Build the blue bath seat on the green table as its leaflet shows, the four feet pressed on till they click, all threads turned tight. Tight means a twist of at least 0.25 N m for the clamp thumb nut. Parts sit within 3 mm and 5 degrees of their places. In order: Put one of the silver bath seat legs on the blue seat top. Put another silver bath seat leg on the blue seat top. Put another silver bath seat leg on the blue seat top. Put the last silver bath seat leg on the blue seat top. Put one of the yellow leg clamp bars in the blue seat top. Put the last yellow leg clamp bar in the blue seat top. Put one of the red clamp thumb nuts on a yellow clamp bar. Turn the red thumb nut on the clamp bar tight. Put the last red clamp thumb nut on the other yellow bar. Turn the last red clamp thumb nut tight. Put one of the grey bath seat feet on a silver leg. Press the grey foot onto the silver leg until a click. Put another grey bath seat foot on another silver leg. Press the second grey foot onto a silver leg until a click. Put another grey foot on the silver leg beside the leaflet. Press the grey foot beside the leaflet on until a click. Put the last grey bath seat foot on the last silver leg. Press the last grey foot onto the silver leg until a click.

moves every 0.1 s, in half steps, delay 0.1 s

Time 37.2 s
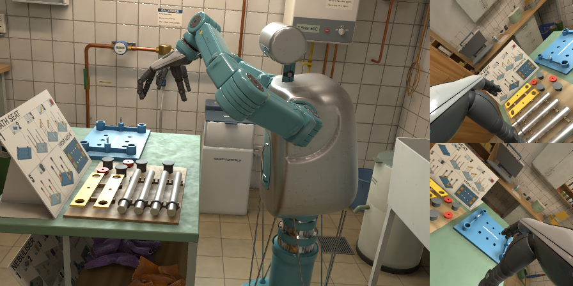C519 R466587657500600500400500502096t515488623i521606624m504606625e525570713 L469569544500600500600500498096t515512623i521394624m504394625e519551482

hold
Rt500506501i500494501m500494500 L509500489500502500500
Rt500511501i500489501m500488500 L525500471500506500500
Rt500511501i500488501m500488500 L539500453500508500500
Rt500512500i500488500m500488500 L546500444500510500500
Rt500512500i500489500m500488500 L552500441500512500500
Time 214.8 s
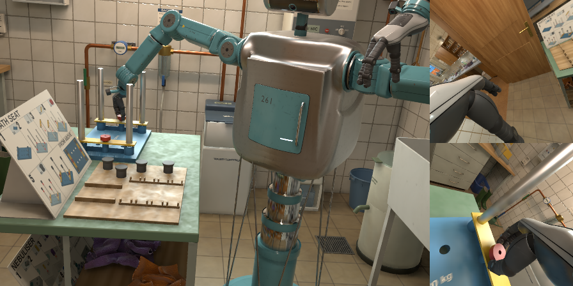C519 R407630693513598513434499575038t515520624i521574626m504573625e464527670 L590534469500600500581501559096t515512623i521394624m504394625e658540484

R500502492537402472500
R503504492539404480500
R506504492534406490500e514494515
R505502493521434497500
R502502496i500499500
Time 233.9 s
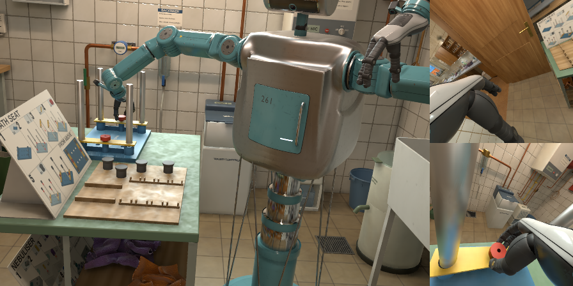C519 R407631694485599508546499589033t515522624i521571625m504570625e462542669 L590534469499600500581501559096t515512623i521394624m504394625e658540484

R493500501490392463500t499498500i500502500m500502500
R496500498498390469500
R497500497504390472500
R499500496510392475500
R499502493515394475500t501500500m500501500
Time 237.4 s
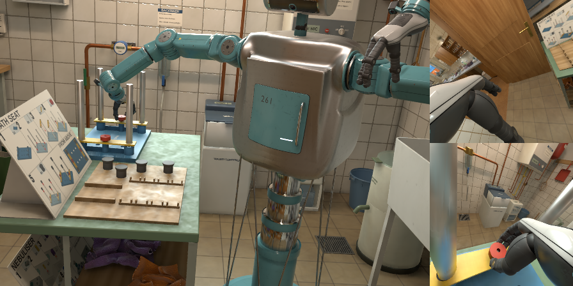C519 R408631693477594524572500570030t514524624i521570625m504569625e460547667 L590534469500600500581501559096t515512623i521394624m504394625e658540484

R498498504493482493500t500499500i501500500m500501500
R495498507485452478500t500499500i501501500
R493498507479420465500t500499500i500502500m500502500
R494498505482400460500t500499500i500502500m500502500
R496498501490394463500t500499500i500501500
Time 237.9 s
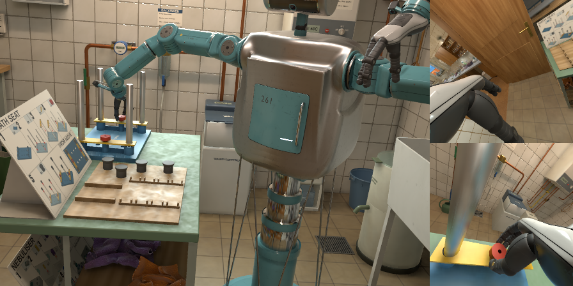C519 R407631694494600502518499598036t514521624i522573625m504572625e462539669 L590534469500600500581501559096t515512623i521394624m504394625e658540484

R496500498498392469500
R497500497504390472500
R499502496510390475500t500499500
R497502494515392475500
R500502492527398473500m500501500e506480500
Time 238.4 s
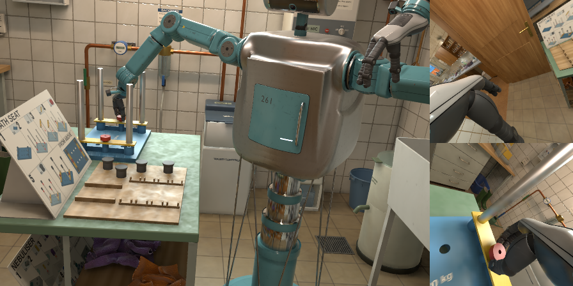C519 R407631693513598512434499575037t514521624i522573625m504572625e465529671 L590534469500600500581501559096t515512623i521394624m504394625e658540484

R500502489538402473500
R502502490540402482500
R506504492534404490500t501500500e514490512
R506504495520436495500e515496516
R503502497507474499500i499501500
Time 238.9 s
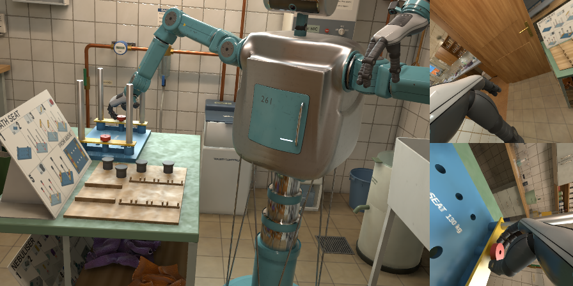C519 R408631692502587549400500503037t515521624i522573625m504573625e467526672 L590534469499600500581501559096t515512623i521394624m504394625e657540484

hold
hold
R497498500500504500500t500502500i500498500m500499500
R497498500499506499500t500505500i500495500m500496500
R499500501497508500500
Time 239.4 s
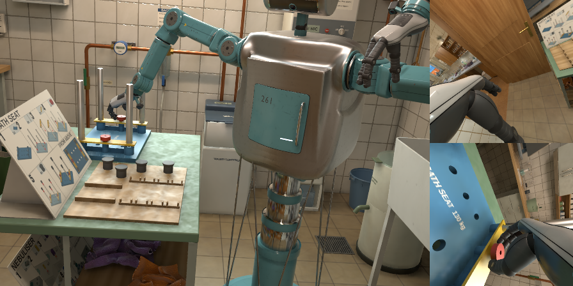C519 R407631692502587549400500504033t515522624i521571626m504571625e467526672 L590534469500600500581501559096t515512623i521394624m504394625e658540484

R499500501494516503500t500499500i500495500m500496500
R496498504484550504500t500502499i500498499m501500500
R494498508471584507500t501509499i500495499m500499500
R497498511461598517500t501515497i500492498m500497499
R500496511459600527500t502516497i499491498m500495499
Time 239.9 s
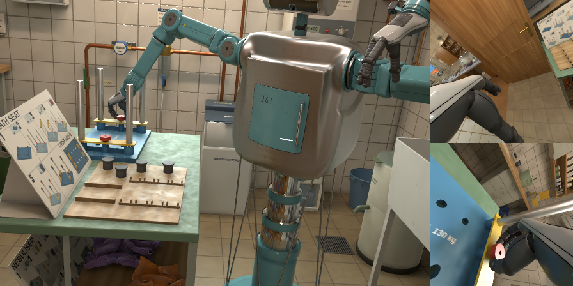C519 R407631693515596522420499560031t515524624i522569625m504570625e465528671 L590534469500600500581501559096t515512623i521394624m504394625e658540484

R501498510469604528500t502516496i499490497m500494498
R502498509481608526500
R504498504490610525500
R506498503496608525500m500496499
R506500500500608530500
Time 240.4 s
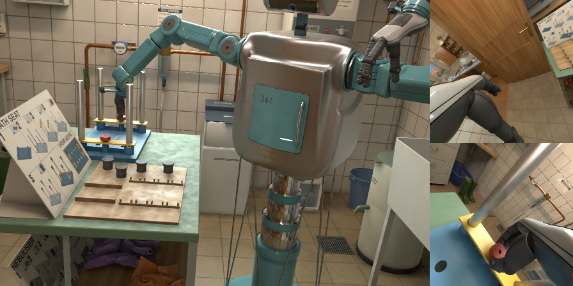C519 R407631694498600500506500600030t515524624i521569625m504569624e463536671 L590534469500600500581501559096t515512623i521394624m504394625e658540484

R507500499507606534500
R509500495518602540500
R507502493525592542500
R505500493520558528500
hold
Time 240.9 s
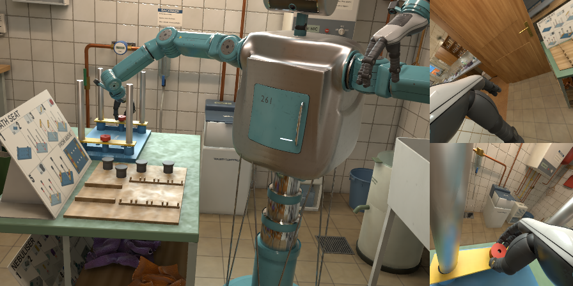C519 R408631694477594524571500571030t516524624i521569625m504570624e460547667 L590534469500600500581501559096t515512623i521394624m504394625e658540484

hold
hold
R500498500497494497500t500508498i500495499m500497499
R499498501493482493500t499500500i500499500m500499500
R497498503484450480500t500499500i500501500m500501500
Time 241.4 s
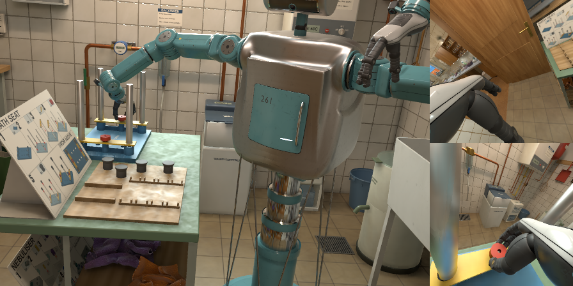C519 R407631694478596519565499576032t516523624i521570625m503570625e460546667 L590534469500600500581501559096t515512623i521394624m504394625e658540484

R494498505477418464500t500499500i500502500m500502500
R493498504482400460500t500498500i500502500m500502500
R494500503490394463500
R494500500498392469500m500501500
R496500498505390473500
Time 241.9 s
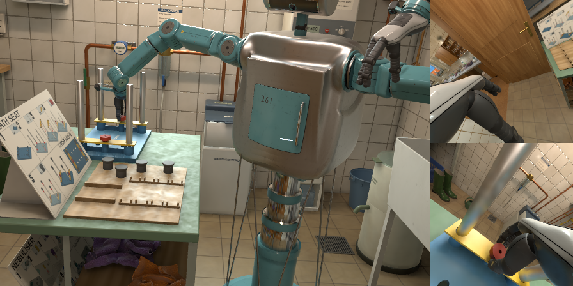C519 R407631693503600501489499599036t516521624i521572625m503572625e463535670 L590534469500600500581501559096t515512623i521394624m504394625e658540484

R497500497510390475500t499499500
R500500494515392475500e514466506
R499502490527396473500
R500504489537400472500
R503502492540402482500
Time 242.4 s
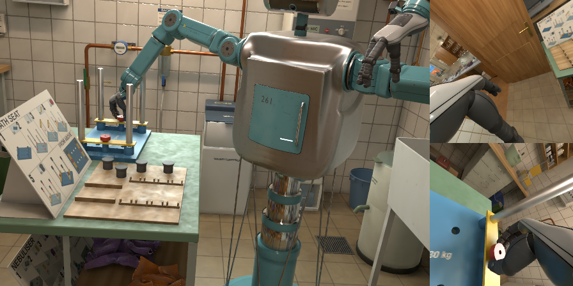C519 R407631693515594531411500546037t515520624i521572625m503573625e465528671 L590534469499600500581501559096t515512623i521394624m504394625e657540484

R506502492534406490500i500501500
R506502495520436495500m501500501
R501502499
hold
R499502499500500500500
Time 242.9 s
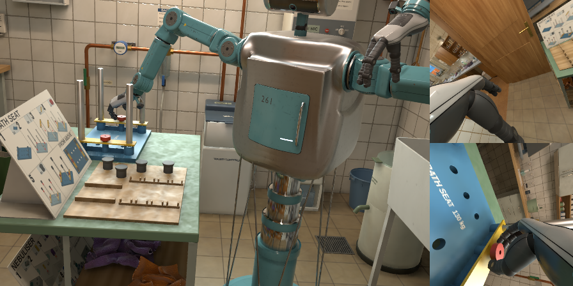C519 R408632693501587550400500501038t515520624i521573625m504573626e467526672 L590534469500600500581501559096t515512623i521394624m504394625e657540484

Rm500501500
Rt500502500i500498500m500497500
R500498500499502501500t500505500i500495500m500494500
R499498501499506501500
R499498501497508500500t500499500i500495500m500499500
R499500501496514501500t500505499i500497499m500498499
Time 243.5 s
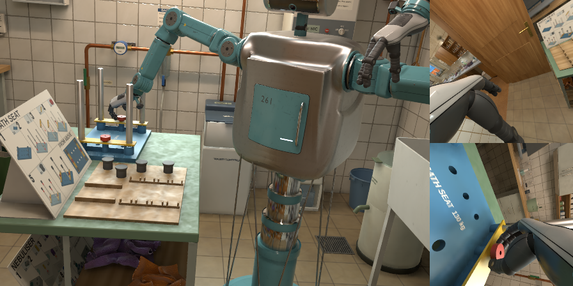C519 R407631692502587549400500504033t515522625i521570626m504569626e466526672 L590534469500600500581501559096t515512623i521394624m504394625e657540484

R496498504486546502500t501512497i499494498m500496498
R494496508474582507500t502518496i499492498m500494498
R495496510461598517500
R498496510458600528500i500491498
R500496508468602530500
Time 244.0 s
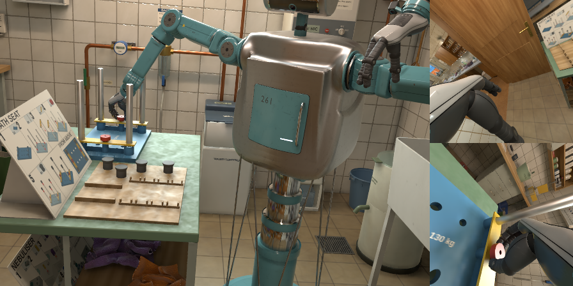C519 R407631693514597517425499566030t515523624i521569625m504568625e465528671 L590534469500600500581501559096t515512623i521394624m504394625e657540484

R501496507481606526500
R501498504489610524500
R503498503493610525500
R503498500500610530500
R504498499507608534500
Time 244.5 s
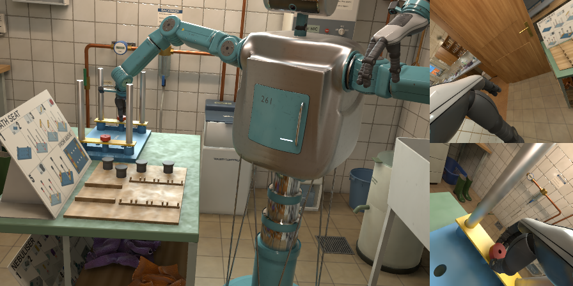C519 R407631694499600500504500600030t514523624i522569625m504568625e463538670 L590534469500600500581501559096t515512623i521394624m504394625e657540484

R504500496518604540500
R505500493525594542500
R503500494520562531500
R500500497509526513500
hold
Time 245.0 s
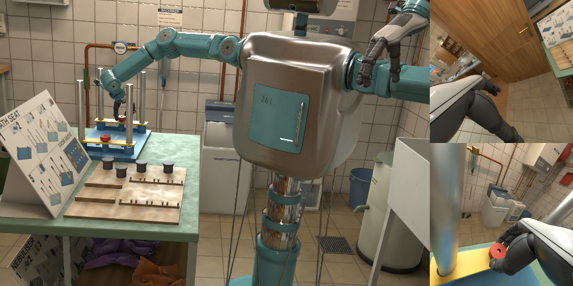C519 R408631693477594524572500570030t514524624i522569625m504568625e460547667 L590534469500600500581501559096t515512623i521394624m504394625e657540484

hold
R499498501499494499500t503513497i499492498m500496499
R497498503495482494500t501505499i499497499m500498499
R496498504485450478500t500499500i500501500m500501500
R493498507479418465500
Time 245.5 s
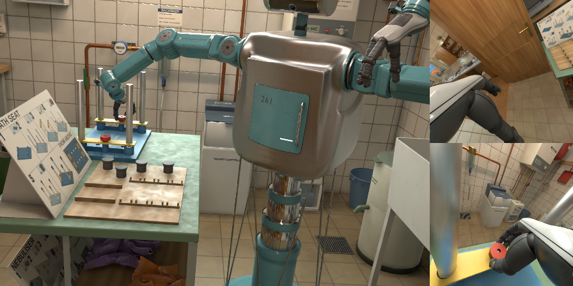C519 R407631693480597515560499580032t515523624i521570625m504569625e461544668 L590534469500600500581501559096t515512623i521394624m504394625e657540484

R493498507482400460500t499498500i501501500m500502500
R493498501490394463500t500498500i500502500m500502500
R494500500498392469500t500498500i500502500m500502500
R497500497505392473500
R499500496510392475500i500501500e514464509
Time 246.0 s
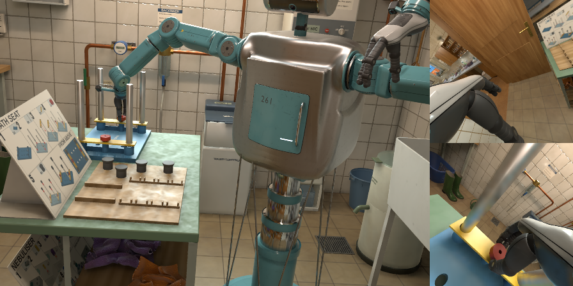C519 R407631694505600502478499598037t514520624i522573626m504572625e464532670 L590534469500600500581501559096t515512623i521394624m504394625e657540484

R499500493515392475500
R500502492527396473500t501500500i499500500m500501500
R502504490538400473500
R502504490540402482500
R505504493534406490500
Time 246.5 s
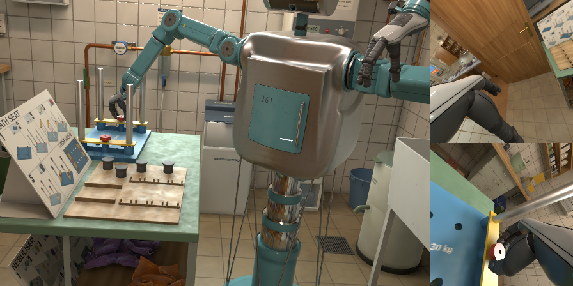C519 R407631693514592536408499538038t515520624i521573626m504573625e465527671 L590534469500600500581501559096t515512623i521394624m504394625e658540484

R506504495520436495500e514492512
R503502497e509500510
hold
R499498501500500500500
Rt500502500i500497500m500498500
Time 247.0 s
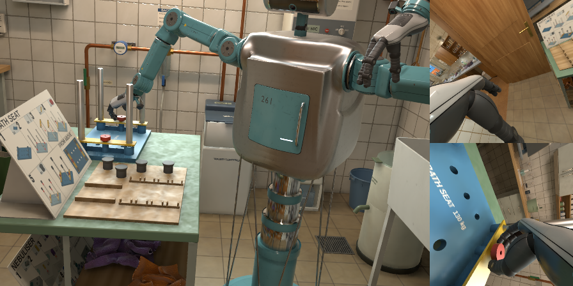C519 R407632692501587550400500502038t515520624i521573626m504573625e467526672 L590534469500600500581501559096t515512623i521394624m504394625e657540484

R500500500500502500500t500505500i500494500m500495500
R500500500500504500500
R499500501497508500500t500499500i500500499m500495500
R499500501494514500500t501504499i500496499m501499500
R496500504484546504500t501511498i500492498m501498499
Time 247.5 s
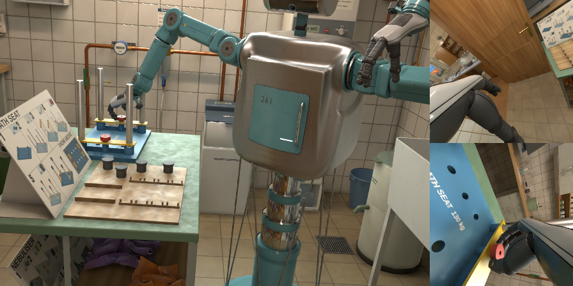C519 R407632693503587548400500506034t515521624i521571625m504569626e467526672 L590534469500600500581501559096t515512623i521394624m504394625e657540484

R495498507473582509500t501515497i500490498m500498499
R497496508463600515500t502511498i499493499m500498499
R498496510458600525500t502512497i499492498m500497499
R500496508468602530500t503513497i499490498
R501498507481606526500t503515497i500489497m500497499
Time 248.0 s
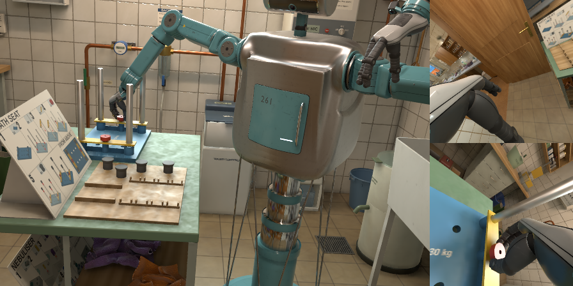C519 R407632693513598513432500573031t514523624i521569625m504569625e465530672 L590534469500600500581501559096t515512623i521394624m504394625e657540484

R501498504489610524500m500497499
R503498503496610525500t504516496
R503498500500608530500
R504498499507608534500
R504498496518604540500
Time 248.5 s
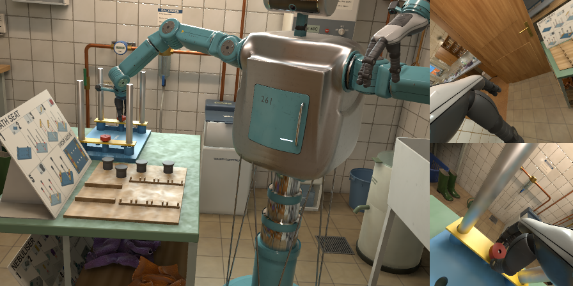C519 R407632694493600502523500597030t513524624i522569625m504569624e462540669 L590534469500600500581501559096t515512623i521394624m504394625e657540484

R505500493527596544500
R503500494521562529500
R501498499511524512500
R499498501503504503500
Rt505514497i498488497
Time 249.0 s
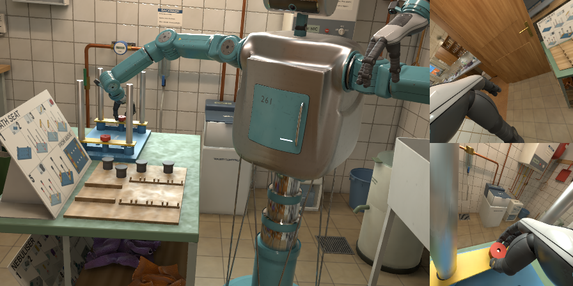C519 R408632693477594524572500570030t514524624i522570625m504569624e460547667 L590534469500600500581501559096t515512623i521394624m504394625e657540484

hold
Rt504512498i499490498
R499498501499494499500t501505499i500496499m500499500
R500498503495484494500t499500500i501500500m500501500
R497498506487456480500t499499500i501501500m500502500
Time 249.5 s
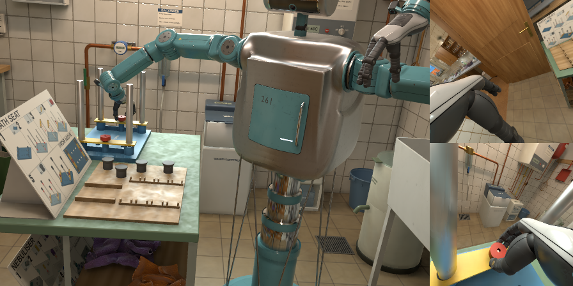C519 R408632693477595521568500573032t515523624i521571626m504569624e460546667 L590534469500600500581501559096t515512623i521394624m504394625e657540484

R494498508479422465500t499499500i501502500m500502500
R493498504482402460500t500499500m500502500
R494498503490394463500
R496500498497392467500
R497500497503390473500
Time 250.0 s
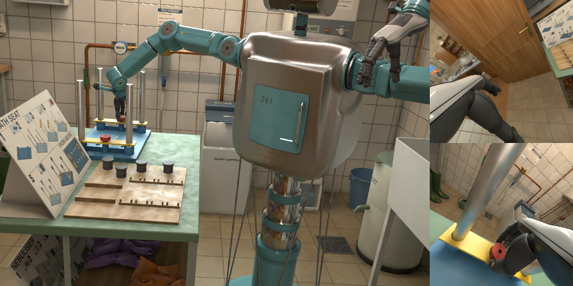C519 R407631694500600501500499600036t515521624i522573626m504572624e463535670 L590534469500600500581501559096t515512623i521394624m504394625e657540484

R497500494510390475500e516464512
R497500494515392475500i500501500
R499502493525396474500
R502504490537400472500i499501500
R503504489540402479500t500499500
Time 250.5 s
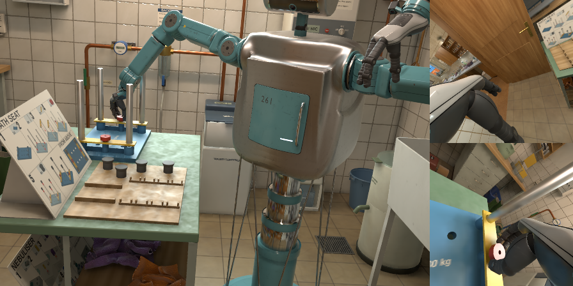C519 R407632693516594530412499548037t515521624i522573626m504572624e466528671 L590534469500600500581501559096t515512623i521394624m504394625e657540484

R506502492536404489500m500501501
R507502496521432497500
R503502497
hold
R497502500500500500500
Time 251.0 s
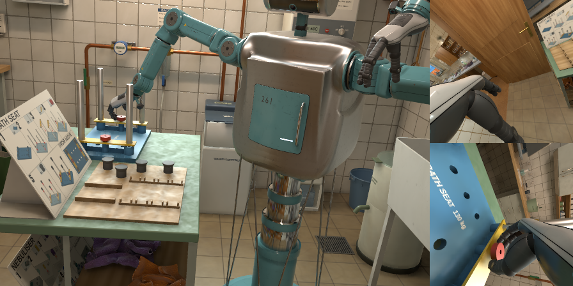C519 R408632692501587550400500501038t515520624i521574626m504573625e467526672 L590534469499600500581501559096t515512623i521394624m504394625e657540484

R500500500
hold
Rt500502500i500497500m501498500
R497500500500502500500t500505500i500494500m501495500
R497500500499504499500i500494500m500495500
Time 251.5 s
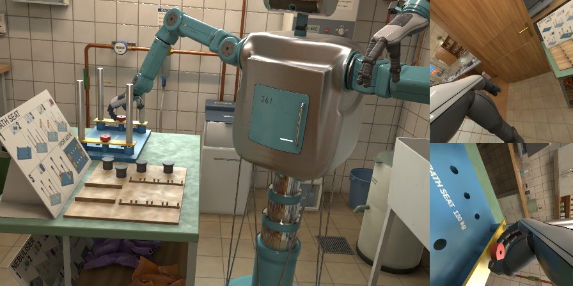C519 R407632692501587550400500502034t515522624i521571626m504571625e467526672 L590534469500600500581501559096t515512623i521394624m504394625e657540484

R499500501497508500500t501500500m500495500
R499500501496512501500t501505499i500496499m500499499
R497498506487542504500t501511498i499493498m500497499
R494496508474580507500t501517496i499490497m500496498
R495496510463598515500t501517496i499490497m500495498
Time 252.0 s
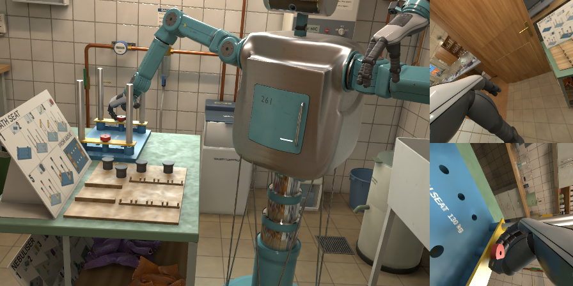C519 R407632693512592538406499533031t515523624i521569625m504569625e465528671 L590534469500600500581501559096t515512623i521394624m504394625e657540484

R500496511458600525500i499489497m500495498
R501496510466602528500
R502498509481606526500
R504498504489608524500
R506498503493610525500
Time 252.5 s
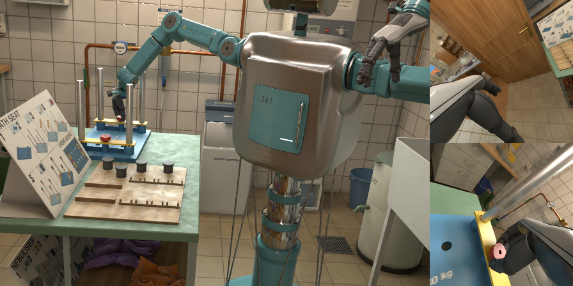C519 R407632693506600502473500596030t515523624i521568625m504569624e464533671 L590534469500600500581501559096t515512623i521394624m504394625e657540484

R507498502499608528500
R507500499506606533500
R507500496517602539500
R506500492525596542500
R505500493521566532500
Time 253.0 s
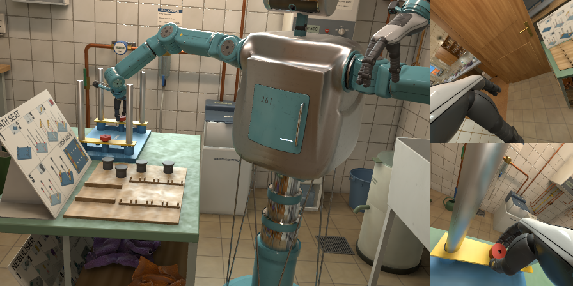C519 R407631694482597513556499583030t514524624i521568625m504569624e461545668 L590534469500600500581501559096t515512623i521394624m504394625e657540484

R503500494511528515500
hold
hold
R500500500497494497500t501514497i500491498m500496500
R499498501493482493500t501506499i500496499m500498500
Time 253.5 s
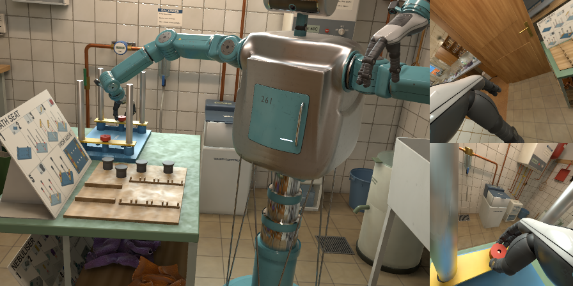C519 R408631694477594525572500570030t515524624i521568625m504569624e460547667 L590534469500600500581501559096t515512623i521394624m504394625e657540484

R497498503484450480500t500499500i500501500m500501500
R494498505477418464500
R493498504482400460500t499498500i500501500m500502500
R493500501490394463500t499498500i500502500m500502500
R494500500498392469500t499498500
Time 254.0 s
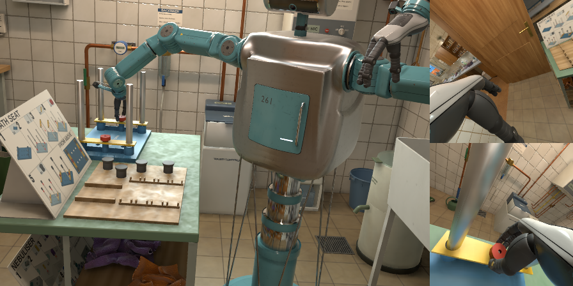C519 R407632694495600502518499598035t515521624i521571626m504571625e463537670 L590534469500600500581501559096t515512623i521394624m504394625e657540484

R496500498504390475500t500499500
R496500496510390475500i500502500
R499500493515392475500i500501500
R500502492527396473500
R502502490538400473500
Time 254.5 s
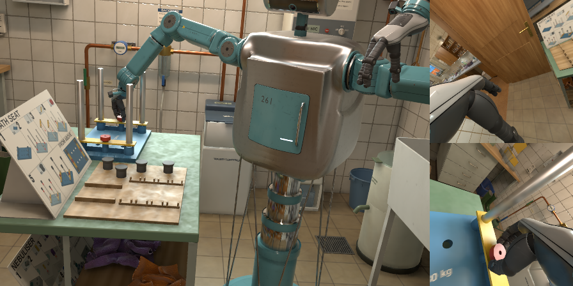C519 R407632693515597521421499561038t515520624i521573626m504572625e465528670 L590534469500600500581501559096t515512623i521394624m504394625e657540484

R503504492540402482500e507490505
R506504492534406490500m500501500e514494515
R506504495520436495500e514496515
hold
hold
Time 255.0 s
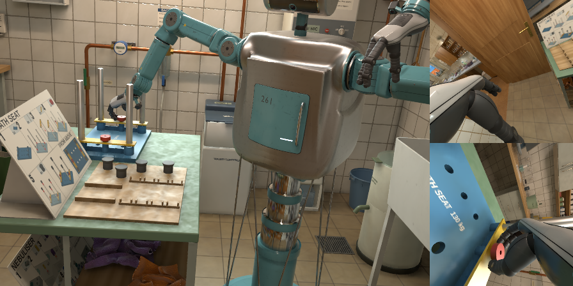C519 R408632692501587550400500502038t515520624i521573626m504573625e467526672 L590534469499600500581501559096t515512623i521394624m504394625e658540484

R497500500500500500500
Rt500502500i500497500m501498500
R500500500500502500500t500505500i500494500m501496500
R500500500499506501500
R499500501497508500500t500499500i500499500m500496501
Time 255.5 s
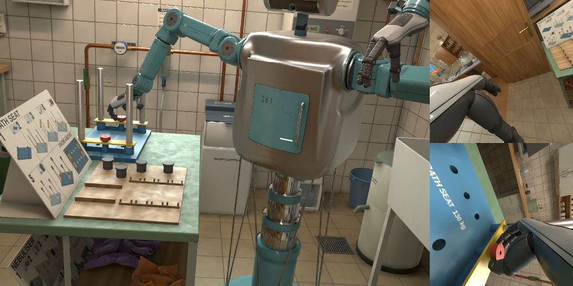C519 R408632692501587550400500502034t515522625i521570626m504571625e467527672 L590534469500600500581501559096t515512623i521394624m504394625e658540484

R499500501494514500500m500496501
R496498504486546502500t501503499i500497499m499500500
R493498507474582507500t501511499i500493499m500499499
R495498510461598517500t502516497i499489498m500497498
R500496511458600525500t502517496
